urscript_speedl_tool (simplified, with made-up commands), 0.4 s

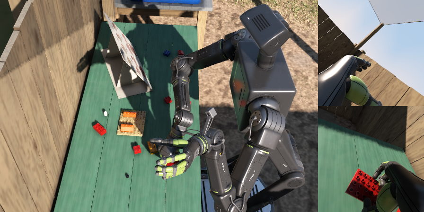R 73 1447 964, 0 100 0, -63 0 -78, 33, tips 16 15 109, 15 81 111, 6 45 62, -10 42 56, -22 42 51. L 8 890 628, -98 -16 -11, -16 35 92, 96, tips 15 12 123, 21 -106 124, 4 -106 125, -13 -107 122, -28 -104 102. Base. Camera 1512, 1 74 67, 100 -2 0

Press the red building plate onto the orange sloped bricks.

right: speedl(in_tool([-0.222, -0.068, -0.029, 0.01, -0.01, 0.65]), a=5)
right: rq_move(207)
right: set_thumb([0.000, 0.000, 0.000])
right: set_index([0.000, 0.000, 0.000])
right: set_middle([0.000, 0.000, 0.000])
right: set_ring([0.000, 0.000, 0.000])
right: set_little([0.000, 0.000, 0.000])
left: speedl(in_tool([0.001, 0.001, 0.000, 0.00, 0.00, 0.00]), a=5)
left: rq_move(0)
left: set_thumb([0.000, 0.000, 0.000])
left: set_index([0.000, 0.000, 0.000])
left: set_middle([0.000, 0.000, 0.000])
left: set_ring([0.000, 0.000, 0.000])
left: set_little([0.000, 0.000, 0.000])
set_base([0.000, 0.000, 0.000])
